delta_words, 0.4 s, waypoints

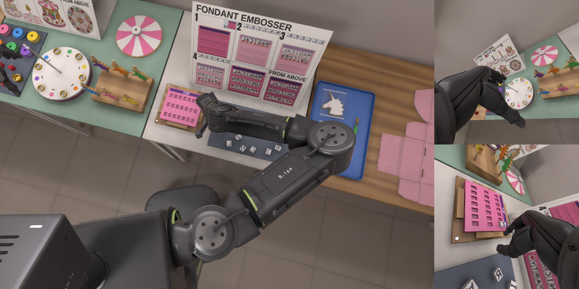R -49 845 294, 10 99 6, -55 0 84, 12, tips 13 22 104, 13 57 105, 6 37 60, -8 34 54, -18 32 48. L -499 559 291, 0 100 0, 17 0 -99, 81, tips 13 10 103, 18 -89 104, 3 -90 105, -11 -90 102, -24 -88 86. Base. Camera 909, -1 98 20, 100 1 0

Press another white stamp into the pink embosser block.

R right 23 near 30 tipaway 3 ccw 34 tipright 3 open 1t500500500i500499501m500500502r500500502l500500501 L right 0 B500500500
